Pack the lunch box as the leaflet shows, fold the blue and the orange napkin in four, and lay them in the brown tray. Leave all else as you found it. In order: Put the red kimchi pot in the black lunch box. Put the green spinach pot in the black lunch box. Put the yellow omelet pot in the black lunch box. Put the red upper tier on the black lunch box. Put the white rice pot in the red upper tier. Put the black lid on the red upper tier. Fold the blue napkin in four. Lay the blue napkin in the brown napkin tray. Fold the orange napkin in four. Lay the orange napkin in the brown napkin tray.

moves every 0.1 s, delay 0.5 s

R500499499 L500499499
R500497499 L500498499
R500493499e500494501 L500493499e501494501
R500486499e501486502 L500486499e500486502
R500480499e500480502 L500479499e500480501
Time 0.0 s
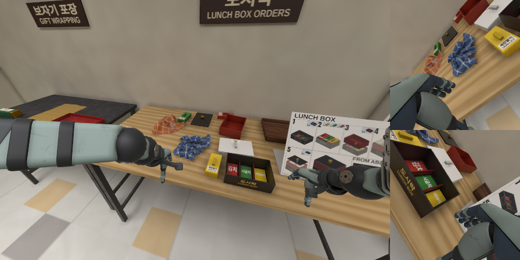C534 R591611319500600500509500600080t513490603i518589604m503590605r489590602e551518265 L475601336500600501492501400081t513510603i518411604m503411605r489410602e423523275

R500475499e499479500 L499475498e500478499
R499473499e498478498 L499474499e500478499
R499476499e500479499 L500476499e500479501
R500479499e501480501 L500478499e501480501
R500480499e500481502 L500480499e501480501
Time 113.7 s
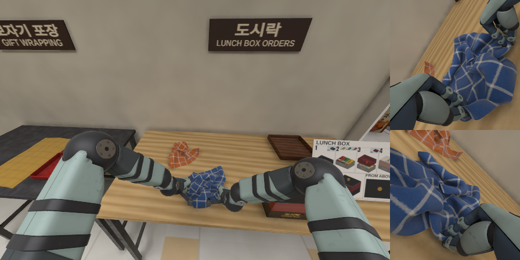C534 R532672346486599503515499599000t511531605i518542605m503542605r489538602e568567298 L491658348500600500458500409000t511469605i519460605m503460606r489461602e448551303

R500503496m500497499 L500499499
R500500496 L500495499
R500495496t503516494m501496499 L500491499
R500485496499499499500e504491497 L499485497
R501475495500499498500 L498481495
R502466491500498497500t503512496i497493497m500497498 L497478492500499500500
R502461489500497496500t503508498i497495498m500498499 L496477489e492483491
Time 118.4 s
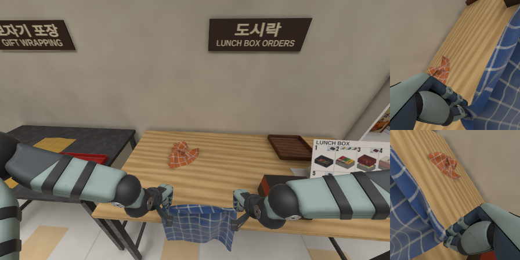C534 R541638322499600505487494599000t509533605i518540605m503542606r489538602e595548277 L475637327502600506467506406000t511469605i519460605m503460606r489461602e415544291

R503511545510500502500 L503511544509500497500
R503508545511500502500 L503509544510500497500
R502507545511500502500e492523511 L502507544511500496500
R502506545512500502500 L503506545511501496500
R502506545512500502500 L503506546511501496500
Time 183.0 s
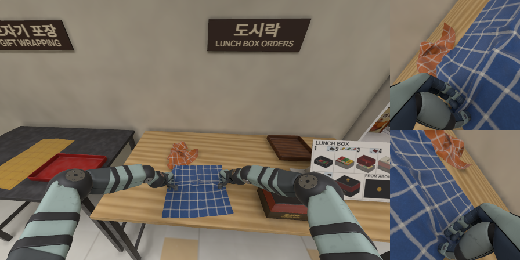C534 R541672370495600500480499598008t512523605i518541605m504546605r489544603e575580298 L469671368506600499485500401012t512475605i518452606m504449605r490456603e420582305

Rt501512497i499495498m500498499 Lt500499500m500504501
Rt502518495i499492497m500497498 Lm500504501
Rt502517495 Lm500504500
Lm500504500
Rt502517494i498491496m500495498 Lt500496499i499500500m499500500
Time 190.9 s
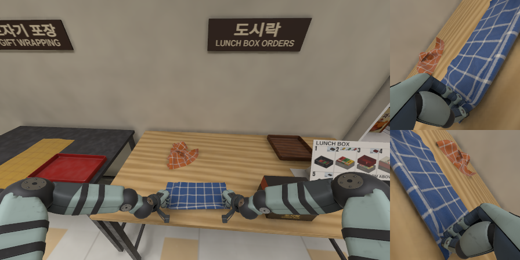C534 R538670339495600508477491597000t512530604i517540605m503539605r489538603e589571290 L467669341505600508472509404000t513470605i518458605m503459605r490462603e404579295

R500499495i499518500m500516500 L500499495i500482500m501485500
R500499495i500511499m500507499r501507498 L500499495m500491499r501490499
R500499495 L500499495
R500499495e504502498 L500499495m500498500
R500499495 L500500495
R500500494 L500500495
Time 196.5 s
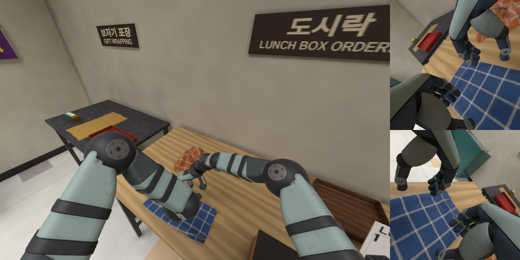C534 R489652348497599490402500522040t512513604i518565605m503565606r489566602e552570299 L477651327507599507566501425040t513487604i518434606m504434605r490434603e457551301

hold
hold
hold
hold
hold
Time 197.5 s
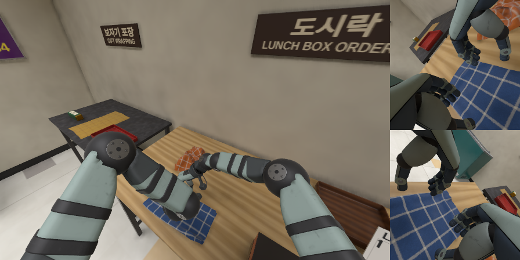C534 R489652348498599490402500522040t512513604i518565605m503565606r489566602e553570300 L477651327507599507566500425040t513487604i518434606m504434605r490434603e458551301

R501533499 L495533497500501500500
R500525499 L498525498
R500515499 L500516498
R500509498 L500510498
R501505498
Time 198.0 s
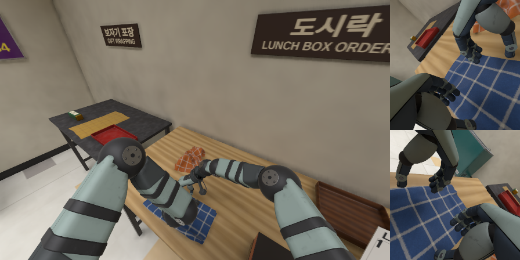C534 R490665348498599489403500524044t512511604i518568605m503568606r489568602e551580300 L475664327507600507565500424044t513489604i518432606m503432605r490432603e463559304

hold
hold
Rt501502501i500498500m500499501r500498500 L500503498499500499500t500498500i500502500m500501501r500502500
Rt500506501i500495500m500495501r500495500 Lt500494500i500505500m500504501r500505500
Rt500506500 Li500505500
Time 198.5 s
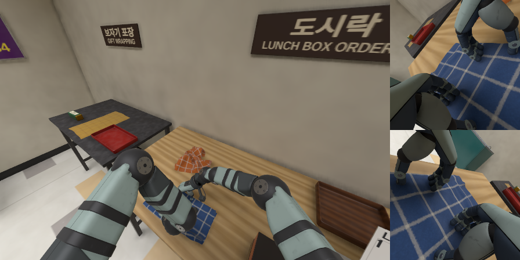C534 R489672349497599490403499524045t512511604i518568605m503568605r489568602e549586301 L474671327507599508564501423045t513490604i518432606m504432605r490432603e464566306

Rt500505500i500495500m500495500r500495500 Li500505500r500505500
Rt500505500i500495500m500495500r500495500 Lt500496500i500506500m499504501r500506500
Rt500505500i500494500m500495500r500495500 Lt500496500i500506499m499504500r500506500
Ri500494500m500495500r500495500 Lt500496500i500506499m500504500r500506500
Rt500506500i500494500m500495500r500495500 Lt500496500i500505500m500499500r500506500
Rt500506500i500494500m500495500r500495500 Lt500496500r500506500
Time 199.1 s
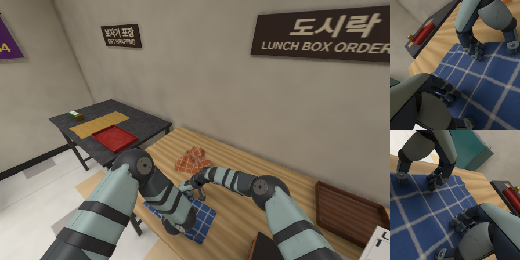C534 R489672349497599490403499524038t512513605i518563606m504564605r489564602e549586301 L474671327507599508564501423037t513486604i518437606m504434605r490437603e464566306

Rt501506500i500494500m499495500r500495500 Lt500496500i500503500r500506499
Rt501507500i500494500m499495500r500495500 Lt500495500i500505500r500506499
Rt500508499i500494500m500495500r500495500 Lt500495500i500505500r500506500
Rt500508499i500493499m500495500r500495500 Lt500495500i500505500
Rt500508499i500493499m500495500r500495500 Lt500494500i500506500r500505500
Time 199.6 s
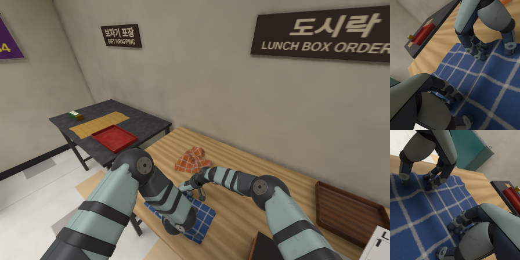C534 R489672349497599490403500524028t512516605i518554606m504560605r489556602e549586301 L474671327508599507564501423029t513482604i518445605m504436604r490446603e464566306

Ri500493499m500495500r500494500 Li500506500r500506500
Rt500506500m500495500r500494500 Lt500494500i500507500r500506500
Rt500506500i499494499m500496500r500494500 Lt500494500i500508499r500506500
Rt500506500m500496501r500494499 L500504498t500493500i500504499
Rt500501499m500495500r501494499 Lt500492499
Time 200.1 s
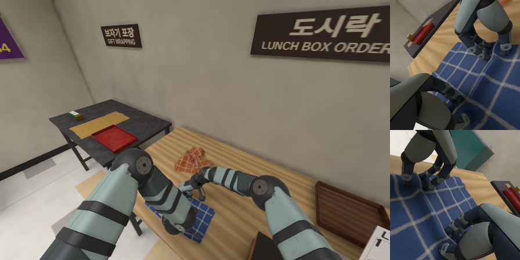C534 R489672349497599490403500524015t513522605i518546606m504553605r489548602e549586301 L474671327508599507564500423023t513478605i518450606m504435604r490454602e464566306

Ri500496499m500495500 Lt500492498i499508498m500501501r500492499
Rm500495500 Lt501487496i499511496m500503500r500492499
Rm500495500r500499500 Lt501484494i498514495m500505500
Rt499502500m500499501
Rt500509498i499496498m500500499
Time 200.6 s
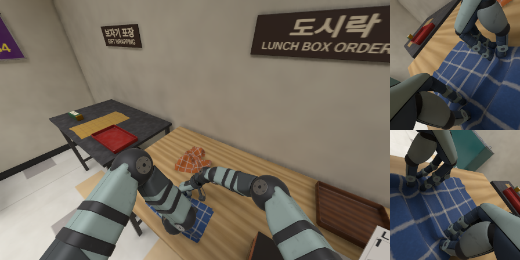C534 R489672349497599490403500524006t513526605i518542605m504547605r489541602e549586301 L474671328508599507564500423016t513474606i518454607m504435605r489461603e464566306

Rt501514497i499493497m500499499 Lt501485495r500501501
Rt501518495i499491496m500497498 Lm500502500
R503504499 L500503496r500501500
R503500499 L500500497i500512495
R502495499 L500494497m500502499r500501500
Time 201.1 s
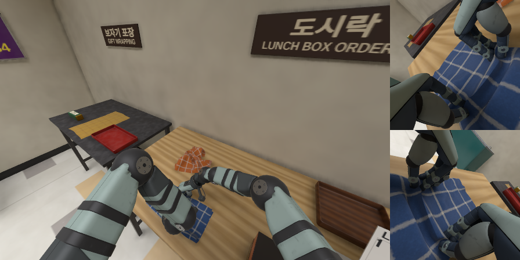C534 R489672349497599490403499524004t513524605i518539605m504542605r490538602e549586301 L474671328508599508564501423010t512470605i517458606m504439605r489453602e464566306

R502485499t500516495m500498500 L500485497t502485494
R501474499 L500475497t501486495
R500465498 L500466497
R500460498t500516495 L501460498
R500457499 L501458498
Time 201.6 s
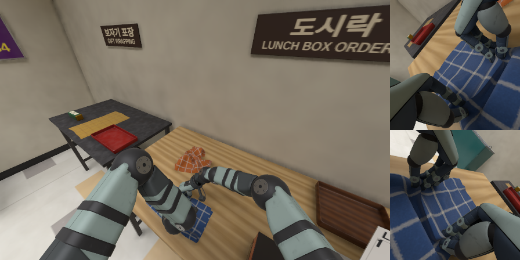C534 R490671348498599490403500524000t514527605i521538604m504541604r490538602e550585300 L475670327508599507564500423007t513468604i518457606m504440605r489454602e464564305

R500457500 L501458499
R502458501500502500500 L502459501500502500500e484471486
R506459501500504500500 L505460503500504500500e484474486
R515463504501509501500 L509463509501509501500e486477486
R524466506501513502500 L514466514501514502500e488482487
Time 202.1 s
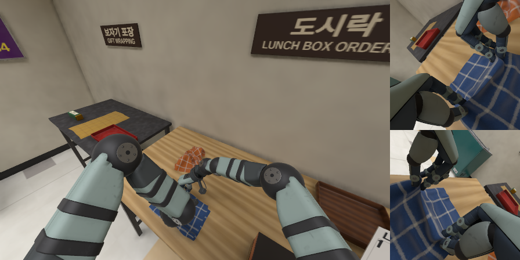C534 R489654348497599490403500524000t514527605i521538604m504541605r490538602e553571300 L475652326508599507564500423006t513468604i519457606m504441604r489455602e460549300

R531468508502517502500t501517495 L519468519502517502500
R534471509502519502500e531483488 L521471521502519501500
R535476509502520502500m500496498e530487488 L523476523502520501500
R535481509502520501500t501517494e527490488 L525482525503520501500
R536487510503520501500e523493489 L529488527504520501500
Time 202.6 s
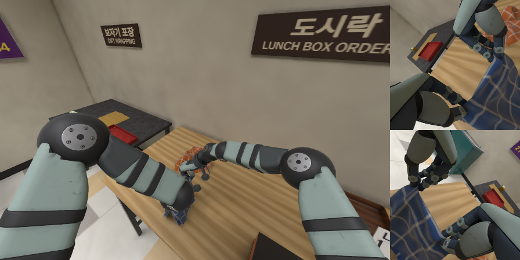C534 R495633350495600492407498537000t513527605i521538604m503541605r490538602e562556296 L479632330507600507554502416006t513467604i519457606m504441604r489455602e452534292

R536493511503519501500 L531493528504520501500
R536496511503519500500 L532496528504520501500
R536497511504520500500 L532497528504520500500
R536497510504520501500 L531497528504520500500
R536496510504520501500 L531497528504520500500
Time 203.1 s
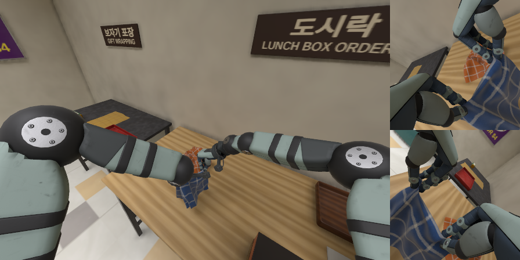C534 R514621356490599499427493568000t513527605i521538604m503541605r490538602e577548288 L492620344507599509520507402005t512467604i519457606m504441604r489455602e449532290

R535496511504520500500 L532497529504520500500
R535497511503520500500 L532497528504520500500
R534497510503519501500 L531497528504520500500
R532497510504518500500 L529498526503519500500
R527497508503515500500e505504500 L523498521503515500500
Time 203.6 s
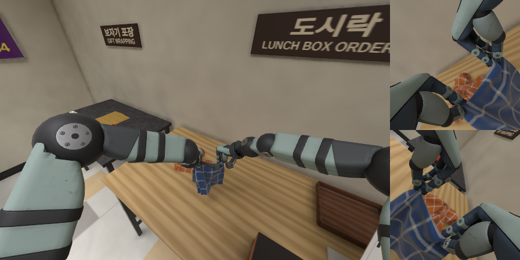C534 R534619362490599510456487589000t513527605i521538604m503541605r490538602e586546282 L510618359510599512483514403004t511466604i519457606m504441604r489455602e452538295

R519497505502511500500 L516498514502511500500
R510498502501506500500 L508499507
hold
hold
hold
